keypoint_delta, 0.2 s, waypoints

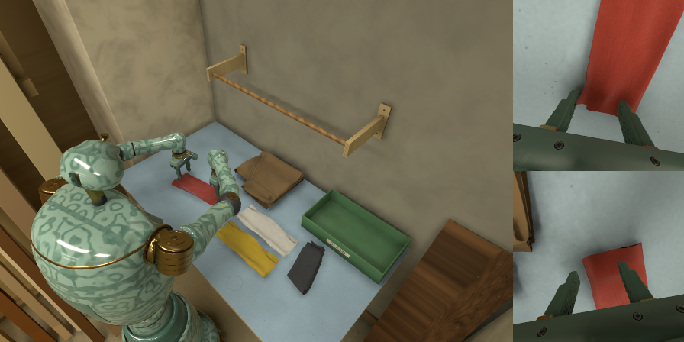R -193 1114 993, -1 100 -1, -52 -1 -85, 57. L -401 1113 1120, -2 100 -1, -51 -2 -86, 57. Base. Camera 1158, -2 70 71, 100 2 0

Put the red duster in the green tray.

R495507508504499504499499496 L506507501498501501503498509 B500500500
